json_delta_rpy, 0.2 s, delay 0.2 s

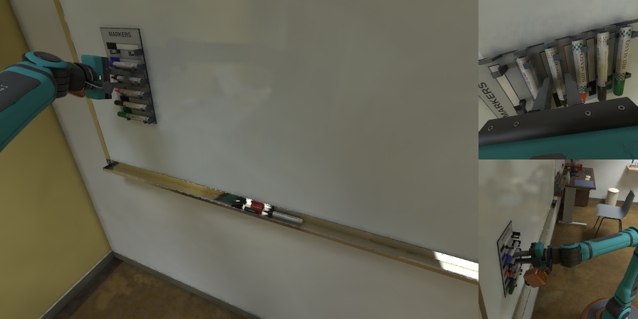R 529 500 1266, 91 34 -22, -21 -8 -97, 23. Camera 221 -278 1432, 63 59 -52, 69 -73 1

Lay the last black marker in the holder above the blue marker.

{"arm": {"position": {"x": -14.8, "y": -6.6, "z": 3.5}, "rotation": {"roll": -0.2, "pitch": 0.4, "yaw": 0.0}}}
